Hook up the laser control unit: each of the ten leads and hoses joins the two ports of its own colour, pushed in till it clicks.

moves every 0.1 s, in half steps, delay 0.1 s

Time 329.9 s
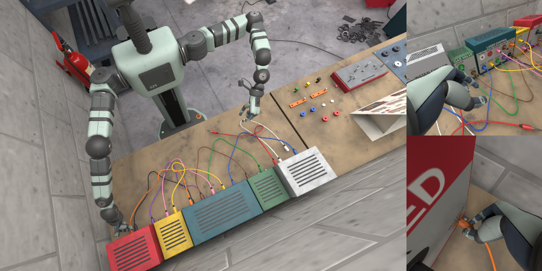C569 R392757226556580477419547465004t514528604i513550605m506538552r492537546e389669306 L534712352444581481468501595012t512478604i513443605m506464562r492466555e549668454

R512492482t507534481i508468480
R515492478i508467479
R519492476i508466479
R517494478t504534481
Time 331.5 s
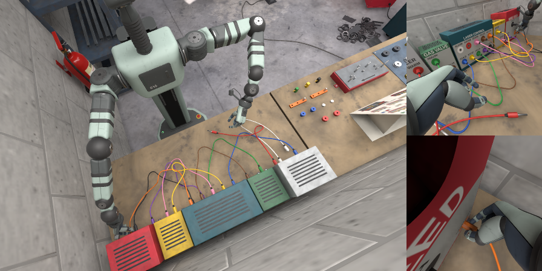C569 R393756223557579476419547464009t510526604i513556605m506538553r492536547e388670306 L517738354441581496496502600012t512478604i513443605m506464562r492466555e553671444

R486454516t502496501i500502500m499500506r500498506e512452502 L450600507498548500500
R485434522t502499501i500499500m499500505r500498506e510428506 L460592505498544500500
R489412530r500499504e512408512 L472578503498534500500
R495398540m500500502r500500503 L480560504498524500500
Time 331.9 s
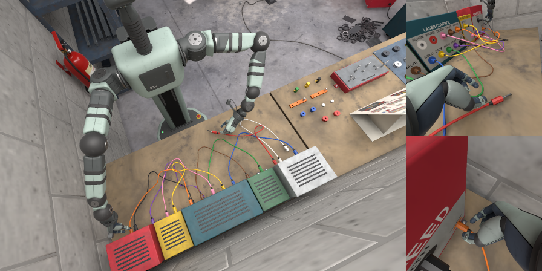C569 R390743227556579476419547465013t512522604i513557605m505538559r492534554e390654308 L509758356442581514528503596012t512478604i513443605m506464562r492466555e555677426

R501392548m500500502 L488538504498514500500
R507394556r500500501 L494522504498508500500
R514398562m500500502 L498508502
R520406569502496500500 L500502500500500500500
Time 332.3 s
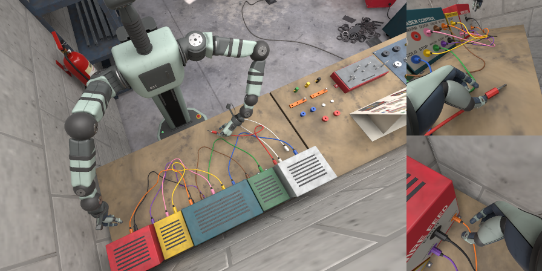C569 R391720238556579476419547465012t512522605i513557605m505537560r492534555e395630318 L507764356443581517535505593012t512478604i513443605m506464562r492466555e555680421

R526416571506486502500
R528424573508474504500m500500501
R528438567510458506500
R529452559514446508500m500499501
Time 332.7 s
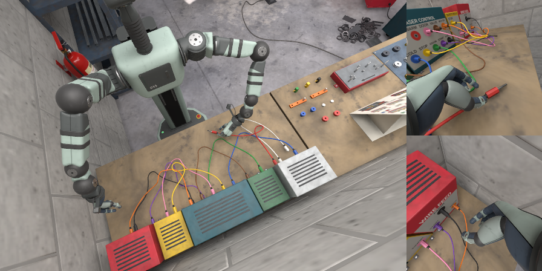C569 R397704254556582490425546452012t512522605i513557605m505537562r492534555e398614331 L507764356443580517535504594012t512478604i513443605m506464562r492466555e555680421

R527462551516436510500e511484522
R527472543516430512500e516494510
R525478539514428514500e518500506
R525480537510428516500
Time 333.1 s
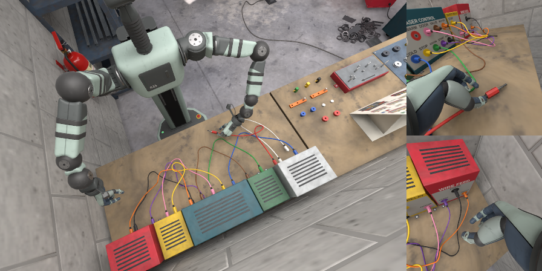C569 R403697265543586526452547426012t512522605i513557605m505536562r492534555e401612335 L507764356443580517535504594012t512478604i513443605m506464562r492466555e555680421

R523484537506430518500
R525486535504428520500
R523490533504428520500
R519492528500430520500
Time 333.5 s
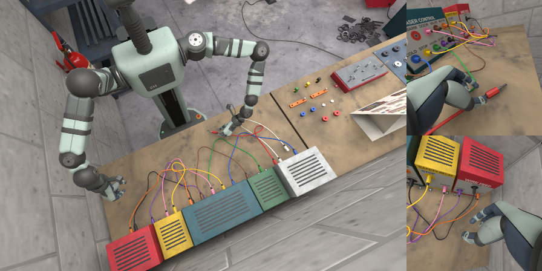C569 R407695273510589544490545411012t512522605i513557605m505536562r492534555e409612338 L507764356443580517535504594012t512478604i513443605m506464562r492466555e555680421

R517494522496430520500
R515496520494430520500
R510498518494438516500e523500521
R506498514494446512500e506490520
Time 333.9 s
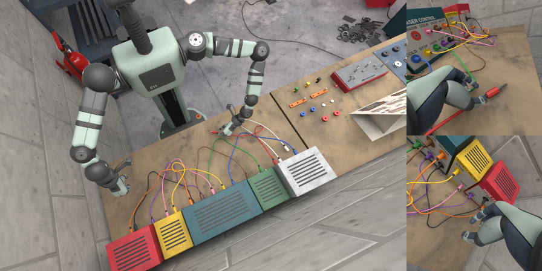C569 R410694277476590537528543414012t512522605i513557605m505536562r492534555e417613344 L508764356443580517535504594012t512478604i513443605m506464562r492466555e555680421

R502498508494460510500e498488514
R500500506496476506500e496492508
R500500504498488502500
hold
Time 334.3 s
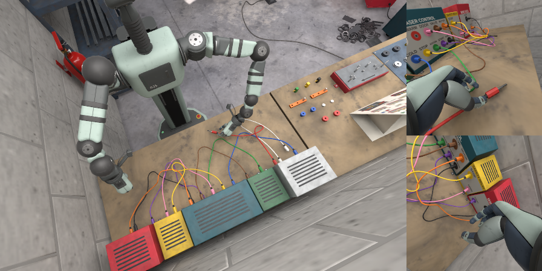C569 R410694278465589528544542421012t512522605i513557605m505536562r492534555e417611346 L507764356443580517535504594012t512478604i513443605m506464562r492466555e555680421

hold
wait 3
R494500502
hold
hold
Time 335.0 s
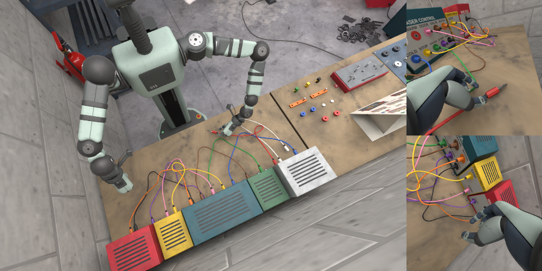C569 R410694278465589528544542421012t512522605i513557605m505536562r492534555e417611347 L507764356443580517535504594012t512478604i513443605m506464562r492466555e555680421

hold
L492502502
L488508504
L480516506
L478522505
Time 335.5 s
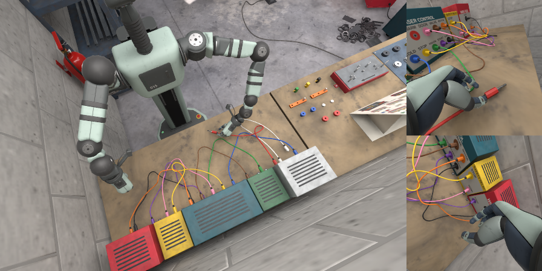C569 R410694278465589528544542421012t512522605i513557605m505536562r492534555e417611347 L506766356443580517535504594012t512478604i513443605m506464562r492466555e555681420

L480524506
L486522506500500498500
L490516504
L494510502t501498500i500501500
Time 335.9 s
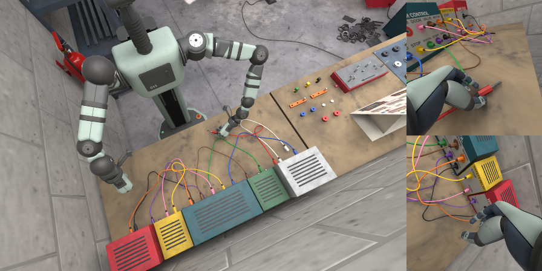C569 R410694278465589528544542421012t512522605i513557605m505536562r492534555e417611347 L503771357444581518535504594012t512478604i513443605m506464562r492466555e554684418

L496506502t500495500i500505500
L496506502
R496500500 L496506502i500505500
Lt498496500i501505500
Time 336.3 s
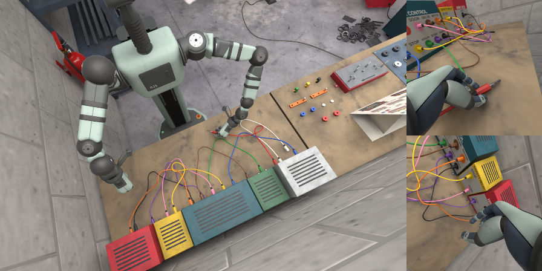C569 R410694278465589528544542421012t512522605i513557605m505536562r492534555e417611346 L502772357444581518535504594008t515475605i513447605m506464562r492466555e554684417

L496500502t498496500i501505500
L496490502t498496499i501505499e500502508
L498474502t499486495i502515494m500500498r500500498
L498460502t502477490i504523489m500500497
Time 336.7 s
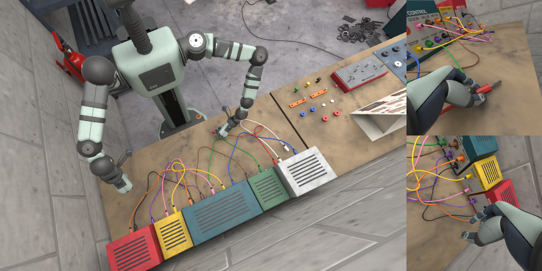C569 R410694278465589528544542421012t512522605i513557605m505536562r492534555e417611346 L502770357444581518535504594005t514474605i513449606m506464562r492466555e554683419

L498464502t502484494i503515494r500500497
L498474500t502488496i502511496m500500497
L498486500m500500497r500500498
L498494500r500500498
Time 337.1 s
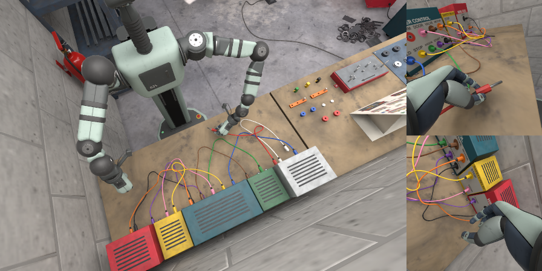C569 R410694278465589528544542421012t512522605i513557605m505536562r492534555e417611346 L502764357444581517535504594004t514473604i514450605m506463558r492466552e555680422

Lm500500497r500500498
hold
L498496502m500500498r500500498
L498486498500498500500m500500498r500500498
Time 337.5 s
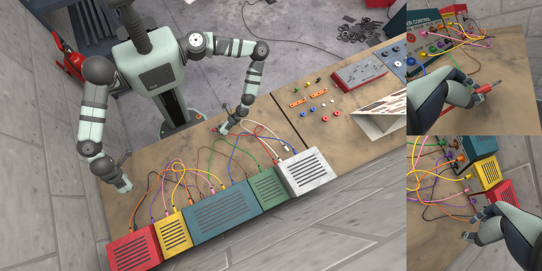C569 R410694278465589528544542421012t512522605i513557605m505536562r492534555e417611346 L502764357444581518535504594004t514473604i513450605m506463555r492466550e555680422

L498474494502492500500
L498460488506480498500
L498450480512468496500m500499499r500499499
L499444470516454498500
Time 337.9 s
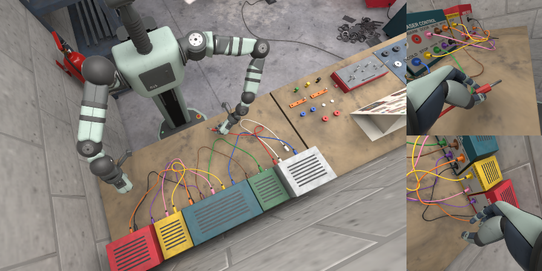C569 R410694278465589528544542421012t512522605i513557605m505536562r492534555e417611346 L502757355443581514525501597004t514473604i513450605m506463554r492466548e555677426

L499442462520442498500t502487496i502513495
L499444452524434501500r500499499
L497450444524430503500t502484495i502515494
L498456436524428507500t502482493i503518492e499490442
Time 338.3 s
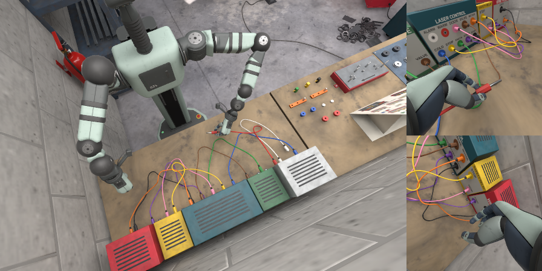C569 R410694278465589528544542421012t512522605i513557605m505536562r492534555e417611346 L503746345439579501481485597004t515473604i513450605m506462553r492465547e556673424

L500460430522430509500t503479491i504520491e500490426
L498464426520430512500t503477490i505522489
L498468424518428514500t503474488i505524487r499499500
L498474422518428518500t502475489
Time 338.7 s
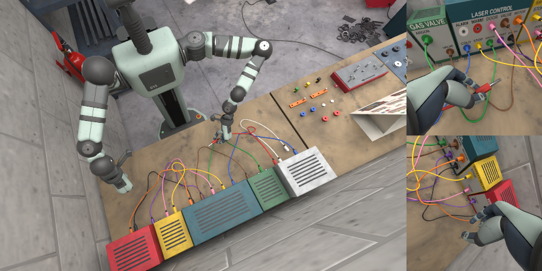C569 R410694278465589528544542421012t512522605i513557605m505536562r492534555e417611346 L503738329438576481438468572003t515472604i513450605m506462553r492464547e554669406

L498478422515428520500
L500484424511428522500i505525488
L500490426509428524500e456498411
L500496430505430524500
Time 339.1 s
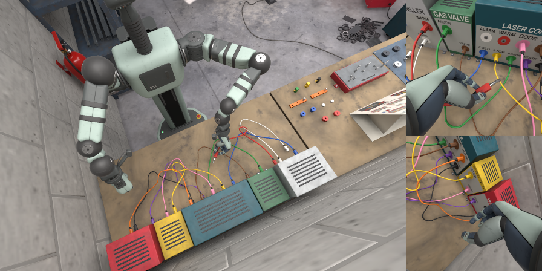C569 R410694278465589528544542421012t512522605i513557605m505536562r492534555e417611347 L503734311443570457418451528003t515472604i513450605m506462553r491463547e546666385

L498502434503430524500
L500508438501432524500
L501516444499438522500
L503520454498452516500t502478491i504522490
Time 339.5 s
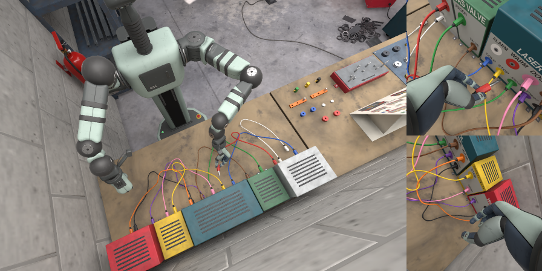C569 R410694278465589528544542421012t512522605i513557605m505536562r492534555e417611347 L504735296459563433425436486003t515472604i513450605m506462553r491463547e535668372

L503520462496466512500t501486495i502515494m500500499
L503516474498480506500t501490497i502511496
L502508488498492502500
L500504496
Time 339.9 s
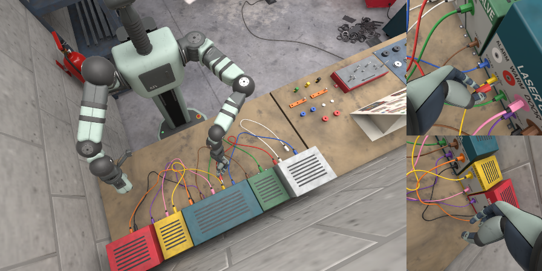C569 R410694278465589528544542421012t512522605i513557605m505536562r492534555e417611347 L506739288471559425434431471004t515473604i513449605m506462552r491463547e530671367

L500500500500500500500
hold
hold
L500500498
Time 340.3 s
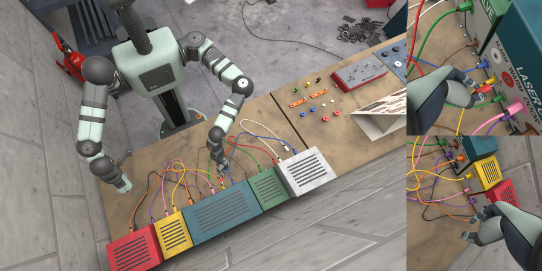C569 R410694278465589528544542421012t512522605i513557605m505536562r492534555e417611347 L506739287471559425434430471004t515473604i514449605m506462552r491463547e530671367

L500500494
L500500490
L502498490
L504498492
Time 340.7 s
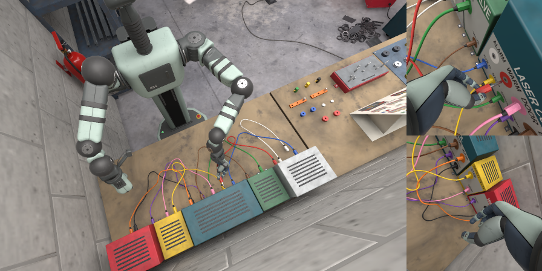C569 R410694278465589528544542421012t512522605i513557605m505536562r492534555e417611347 L506739285471559425434430471004t515473604i514449605m506462552r491463547e529671366

L502498494
L502498496
L502498496
L500498494
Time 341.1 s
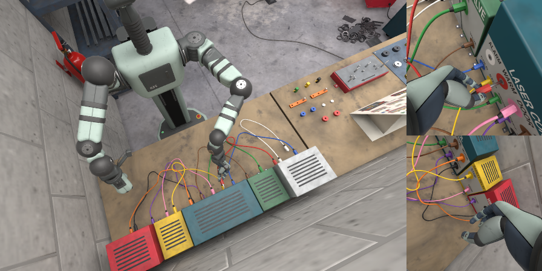C569 R410694278465589528544542421012t512522605i513557605m505536562r492534555e417611347 L507739283471559425434430471004t515473604i514449605m506462552r491463547e528671365

L500498494t502489497m500500501
L502498492
L502498490
L502498494
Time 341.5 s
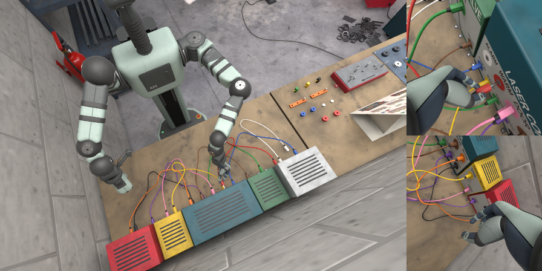C569 R410694278465589528544542421012t512522605i513557605m505536562r492534555e417611347 L507739281471559425434430471004t515473604i514449605m506462553r491463547e527671364

Lt503488496i501513495
Lt504485495i502516494
Lt504482493i503518493
L502498498t504478491i504522490
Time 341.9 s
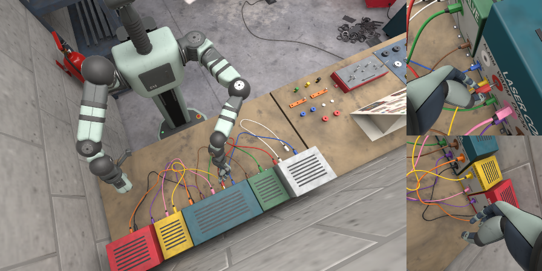C569 R410694278465589528544542421012t512522605i513557605m505536562r492534555e417611347 L508739281471559425434430471004t514472604i513450605m506462553r491463547e527671364

L504498492t505476489i505524488
L506496488t505475489i505525488
L508496484t505476489i505526487
L506498486t504482493i504520492
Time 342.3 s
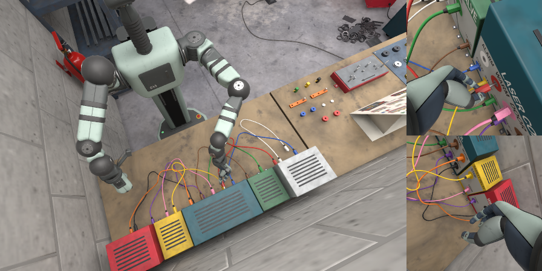C569 R410694278465589528544542421012t512522605i513557605m505536562r492534555e417611347 L508739280471559425434430471003t515471604i513449605m506462553r491463547e526671363

L504498494t501494498i501507498
L502498498t501500500i500499500
L500500500t501501500
L496502506t501501500
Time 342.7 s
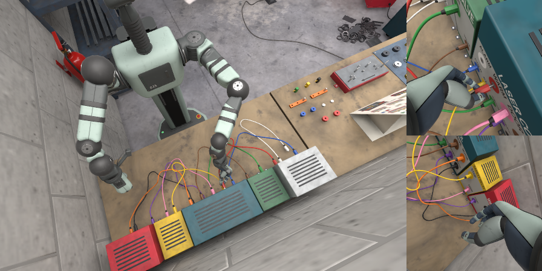C569 R410694278465589528544542421012t512522605i513557605m505536562r492534555e417611346 L509739279471559425434430471005t514473604i513447606m506462553r491463547e526671363

L492502520498498498500t501501500i500500499e512510508
L487500532494498498500t500503500i500498500
L491498526496500498500i500497500
hold
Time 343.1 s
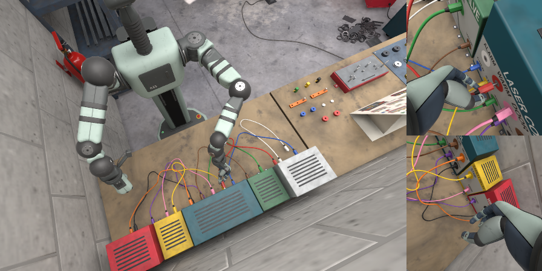C569 R410694278465589528544542421012t512522605i513557605m505536562r492534555e417610347 L507740283472557423434430472008t515475604i513446605m506462553r491463547e529672366

L498498502t499501500m500501504r500501504
Lm500500505
Lt498499500i500502500m499501509r501502508
Lt498496500i500505500r501502506
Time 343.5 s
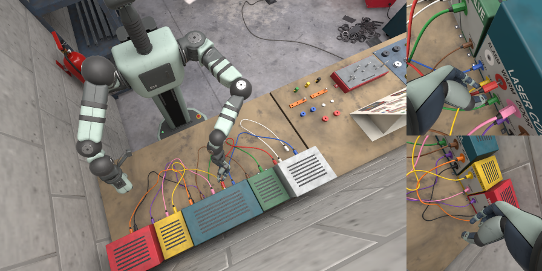C569 R410694278465589528544542421012t512522605i513557605m505536562r492534555e417611347 L507740283472558423433431472010t514476604i513444605m506463557r491465550e528672366

Lt499496500
L500498502i500505500
L500498500t500497500i500505500
Lt500497500i501505500
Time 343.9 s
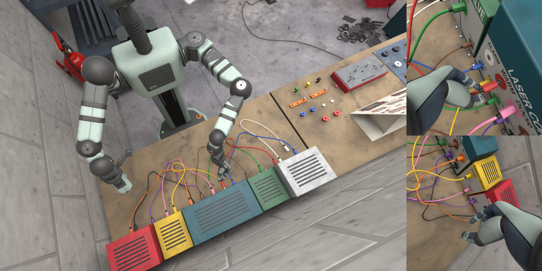C569 R410694278465589528544542421012t512522605i513557605m505536562r492534555e417611347 L507740283472558423433431472004t513473604i513450605m505464562r492466555e528672365

L500498500t500497500i501505500
L500498500t500497501i500501500
L500498498t500498500
L500496494t501492497i502511496m500500499r500500499
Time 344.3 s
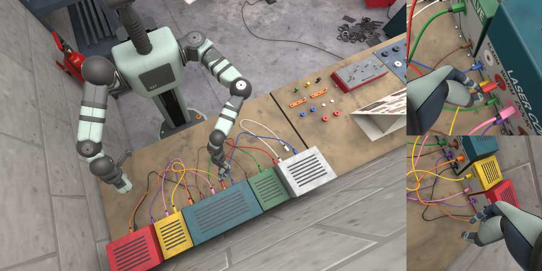C569 R410694278465589528544542421012t512522605i513557605m505536562r492534555e417611347 L507740283472558423433431472000t512470605i513452606m505464562r492466555e528672365

L500496490t502484493i504520492m500500497r500500498
L502494488t503478490i505526488r500500497
L504490482m500500497
L507488476m500500497r500500498
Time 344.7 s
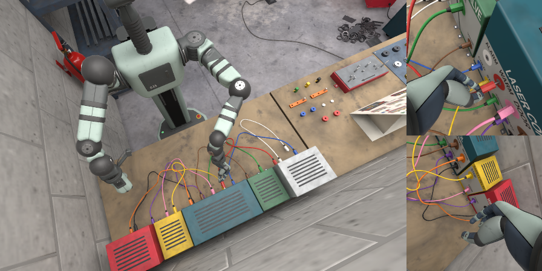C569 R410694278465589528544542421012t512522605i513557605m505536562r492534555e417611347 L507740282472558424433431472000t512468604i513453606m505463560r492466553e527672364

L509486470r500500498
L511486466m500500497r500500498
L511486466r500500498
L507486474
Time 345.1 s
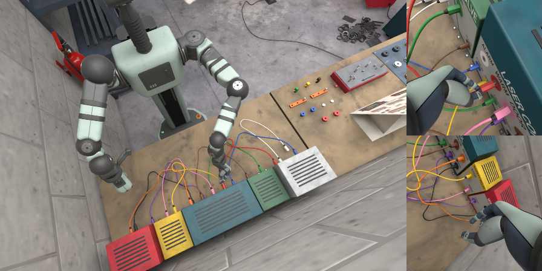C569 R410694278465589528544542421012t512522605i513557605m505536562r492534555e417611346 L508739279472559425433431471000t512467603i513452606m505463557r492466551e525671363

Lm500500498r500500498
L506486480
hold
Lt503482492m500500498r500499499
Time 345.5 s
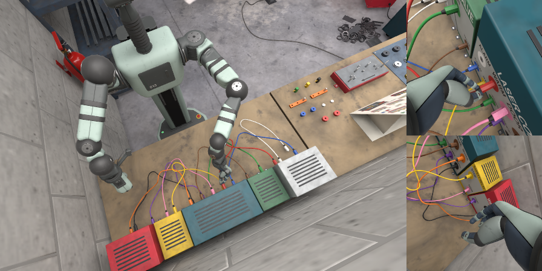C569 R410694278465589528544542421012t512522605i513557605m505536562r492534555e417611346 L508739279471560425434431471000t512466603i513452606m505463554r492466549e525671363

Lt503488495i504519492m500500501r500500501
L504488482t502501499i501504497m500499503r500500504
L504492486496498498500t501510501i500493499m500500504r500500506
L502494492t501512502i500492499r500501505
L500496498498500500500t501513502i500493499m500502504r500500504
L496500510502502500500t500506501
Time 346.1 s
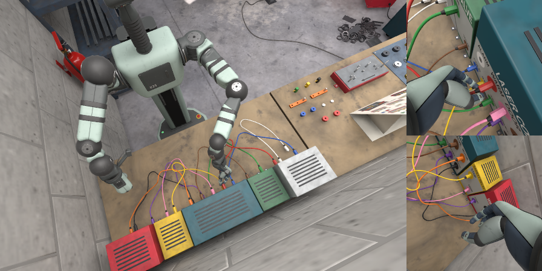C569 R410694277465589528544542421012t512522605i513557605m505536562r492534555e417611346 L508738277473559424433431471010t513475604i513443606m505463558r492467554e525671362

L499492522t500501500m500501503
L505482528i500501500
L517470538m500499501
L531460551m500499501
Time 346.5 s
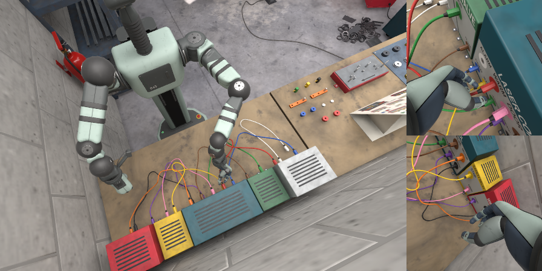C569 R410694278465589528544542421012t512522605i513557605m505536562r492534555e417610347 L509736282472560425433432471012t513478605i513442605m505465561r492466556e529669366

L548456561
L562456570
L578460570500500498500e560486576
L588470568502500494500
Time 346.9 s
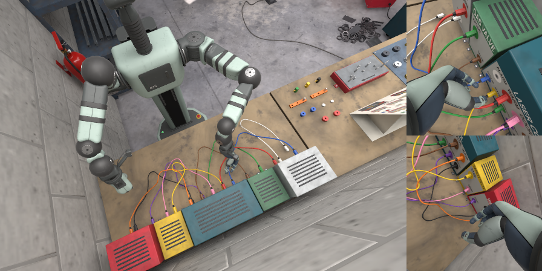C569 R410694278465589528544542421012t512522605i513557605m505536562r492534555e417611347 L521727295472559424433432471012t513478605i513443605m505464562r492466556e542664380

L594480564506500488500e538476567
L598484562506500484500
L599492558508498480500
L601498557511498474500
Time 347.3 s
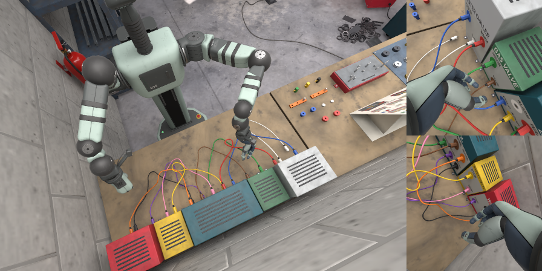C569 R410694278465589528544542421012t512522605i513557605m505536562r492534555e417611347 L542723309478564427427439468012t513478605i513443605m505464562r492466556e550660395

L601504555511498472500
L599512552513498472500
L599522552513496472500
L595530548511496472500e509520526
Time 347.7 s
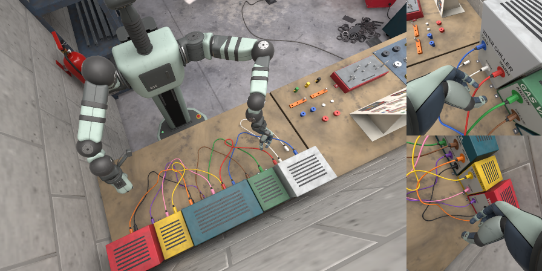C569 R410694278465589528544542421012t512522605i513557605m505536562r492534555e417611347 L565726321493574433417458463012t513478605i513443605m505464562r492466556e553660403

L591540546513498470500e508528520
L585548542513498470500e504524510
L573558538511498472500e504526502
L563564532511498472500
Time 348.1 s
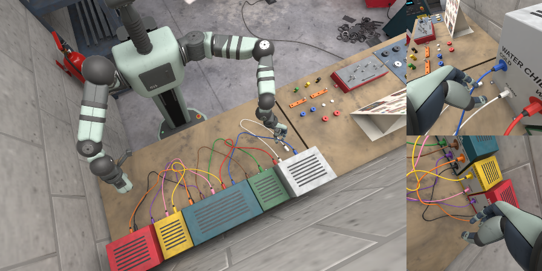C569 R410694278465589528544542421012t512522605i513557605m505536562r492534555e417611347 L585736331510580440411480458012t513478605i513443605m505464562r492466556e554665407

L547566523511498476500
L536566517508498480500
L524566513506498484500
L516564510504498488500
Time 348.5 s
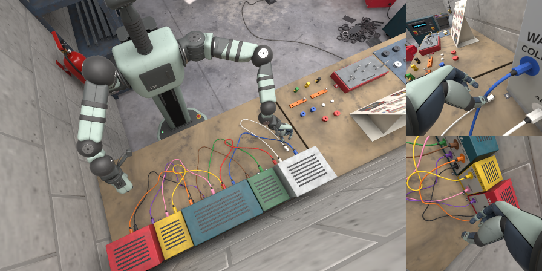C569 R410694278465589528544542421012t512522605i513557605m505536562r492534555e417611347 L596751336524581446410498456013t514478605i513443605m505464562r492466556e553672402

L508554508502500492500
L504544504502500494500
L502528502
L500516502500500498500
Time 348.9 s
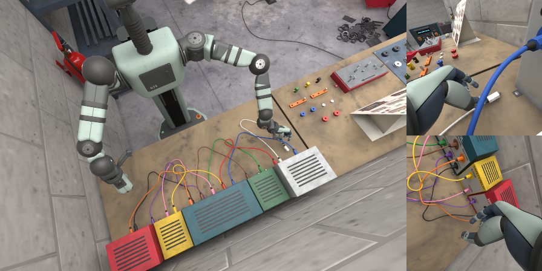C569 R410694278465589528544542421012t512522605i513557605m505536562r492534555e417611347 L598762337529581449410504456012t513478605i513443605m505464562r492466556e551678398

L498506502
hold
hold
hold
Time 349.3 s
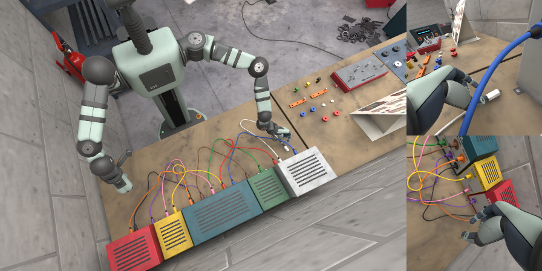C569 R410694278465589528544542421012t512522605i513557605m505536562r492534555e417611347 L599764337529581449410505456012t513478605i513443605m505464562r492466556e551679398

L498502498
L500508492
L502516486500502500500
L504522482
L502524484502502500500
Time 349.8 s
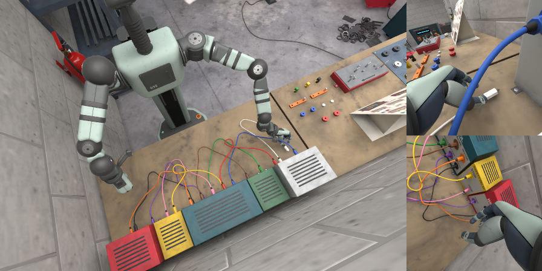C569 R410694278465589528544542421012t512522605i513557605m505536562r492534555e417611347 L599767335529581448410504457012t513478605i513443605m505464562r492466556e548682394

L500522490
L500516496
L500508498t500498500
L500504500t500495500i500503501
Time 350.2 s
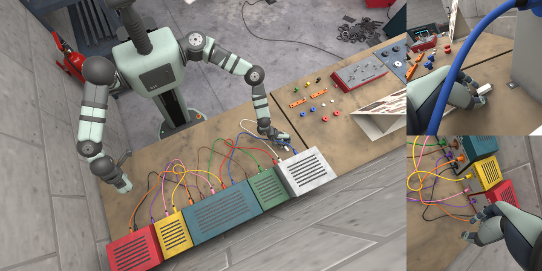C569 R410694278465589528544542421012t512522605i513557605m505536562r492534555e417611347 L600771332528581449410505458012t513478605i513443605m505464562r492466556e546685391

hold
L498506500t499495500i500504500
L500506500500500500500t498494500i500506500
L500498502i500507500
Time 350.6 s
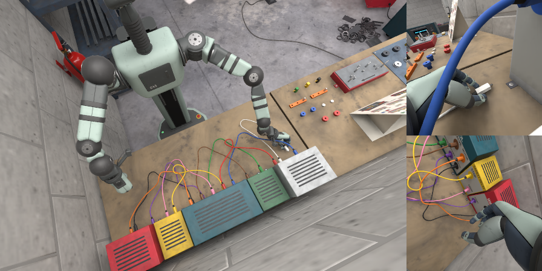C569 R410694278465589528544542421012t512522605i513557605m505536562r492534555e417611347 L600772332528581448410505458006t515474605i513446606m505464562r492466556e546685390

L500488504t498499499i500502499
L498472502t499489496i502511496m500500499r500500499
L498458502t502480492i503518492m500500497r500500497
L496460504t502486495i502512496
